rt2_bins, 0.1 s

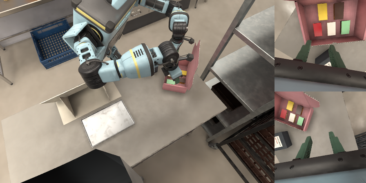R 582 -234 322, 25 19 -95, 73 -68 5, 45. L 511 45 173, 8 -1 -100, -11 -99 1, 47. Base. Camera 625 -714 1010, -23 42 -88, 90 44 -2

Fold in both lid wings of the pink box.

0 128 128 128 128 128 128 150 128 124 128 128 128 127 146 128 129 130
